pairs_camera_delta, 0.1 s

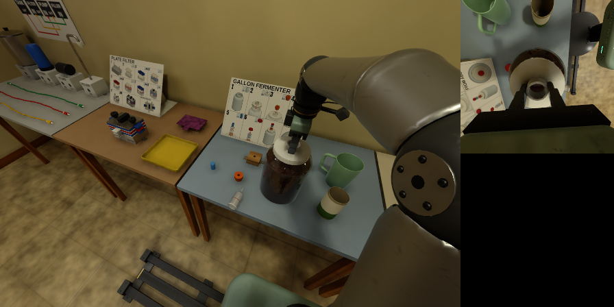R 201 -27 573, 0 69 72, -38 67 -64, 41. Base. Camera 649, 0 -69 -72

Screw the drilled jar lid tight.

position x=+0 y=+10 z=+11 rotation rx=+0.0 ry=+6.3 rz=+6.5 grip=-10
